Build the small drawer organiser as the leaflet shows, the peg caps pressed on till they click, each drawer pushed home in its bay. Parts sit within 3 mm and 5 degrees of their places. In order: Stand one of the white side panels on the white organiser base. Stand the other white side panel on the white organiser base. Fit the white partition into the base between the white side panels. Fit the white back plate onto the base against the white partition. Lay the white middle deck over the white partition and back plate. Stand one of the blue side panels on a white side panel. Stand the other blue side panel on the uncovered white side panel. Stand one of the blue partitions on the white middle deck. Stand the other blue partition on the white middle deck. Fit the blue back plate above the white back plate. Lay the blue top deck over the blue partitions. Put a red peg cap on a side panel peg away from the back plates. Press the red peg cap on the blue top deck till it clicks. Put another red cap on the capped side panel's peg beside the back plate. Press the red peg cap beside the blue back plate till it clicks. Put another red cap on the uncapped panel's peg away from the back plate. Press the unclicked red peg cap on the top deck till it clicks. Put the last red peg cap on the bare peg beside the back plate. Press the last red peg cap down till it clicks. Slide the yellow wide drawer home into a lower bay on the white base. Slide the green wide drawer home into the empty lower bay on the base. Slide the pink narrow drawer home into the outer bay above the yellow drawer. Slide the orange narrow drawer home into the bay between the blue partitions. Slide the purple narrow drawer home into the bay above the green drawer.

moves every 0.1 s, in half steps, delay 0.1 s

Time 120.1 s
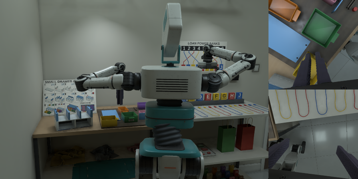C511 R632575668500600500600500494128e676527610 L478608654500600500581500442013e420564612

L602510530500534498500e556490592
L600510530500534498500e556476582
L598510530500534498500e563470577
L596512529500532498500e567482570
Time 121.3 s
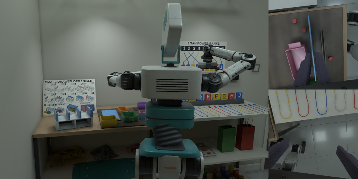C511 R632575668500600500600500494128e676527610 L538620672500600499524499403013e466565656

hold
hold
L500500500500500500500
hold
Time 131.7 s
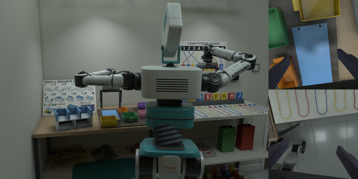C511 R632575668500600500600500494128e676527610 L457623675498600505403500478128e418557608

L500514500
L500504500
L500500500
hold
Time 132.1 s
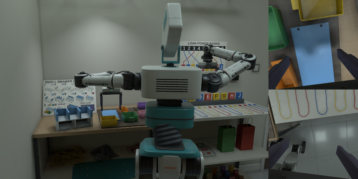C511 R632575668500600500600500494128e676527610 L457625675499600505403500477128e418558608

hold
hold
hold
L498500500
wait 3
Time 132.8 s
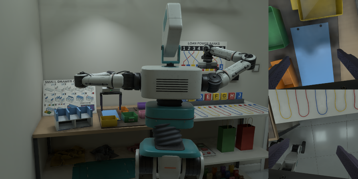C511 R632575668500600500600500494128e676527610 L456625675499600506403500477128e418558608

L500512502
L502526502
L502538502
L499544504
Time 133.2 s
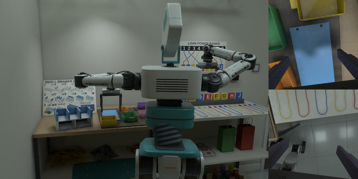C511 R632575668500600500600500494128e676527610 L457628676499600505403500477128e418558608

L499544504
L500536502
L500524502
L500514500500500500460
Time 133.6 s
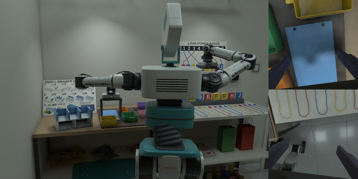C511 R632575668500600500600500494128e676527610 L456637676499600505403500477128e418560609

L500506500500500500460
L500502500500500500460
hold
L500500500500500500460
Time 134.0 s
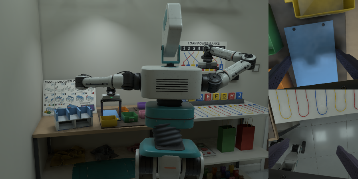C511 R632575668500600500600500494128e676527610 L456638676499600505403500477119e419561609

L500500500500500500490
L500498500500500500490
L500484500500500500490
L500466500
L498440500500498500500
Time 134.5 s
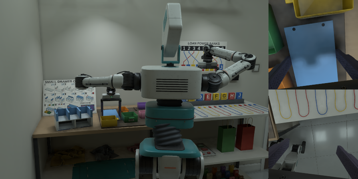C511 R632575668500600500600500494128e676527610 L456635676499600505403500477119e418560609

L495418497500494500500
L485406493500486500500
L472406486500478500500
L458416476498464500500
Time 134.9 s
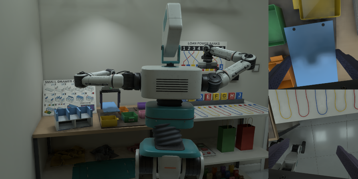C511 R632575668500600500600500494128e676527610 L454618675498600505405500470119e418557607

L445428470498450500500
L435450467498442500500
L430470464498440500500
L428482464498438500500
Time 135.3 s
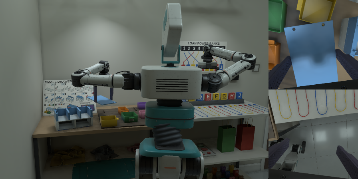C511 R632575668500600500600500494128e676527610 L440604667497600503427500432119e415554597

L430486462498438500500
L432490463498438500500
L430490464500438500500
L430488464500438498500
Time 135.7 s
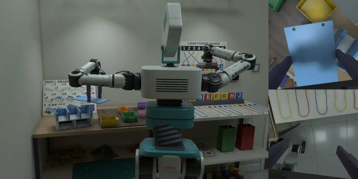C511 R632575668500600500600500494128e676527610 L424602659498600500466500406119e414552587

L430488462500438498500
L432490463500438500500e499500467
L432494465500440500500e500504471
L434500467500442500500
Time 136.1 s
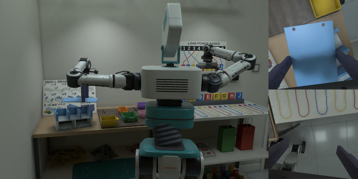C511 R632575668500600500600500494128e676527610 L409600652499600500513500401119e414552579

L441510469500448500500
L460518479500464500500
L478522489500480500500
L493514496
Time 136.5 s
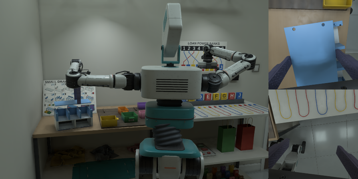C511 R632575668500600500600500494128e676527610 L400603647500600500541500409119e414552575

hold
hold
hold
L507502487
L512504472
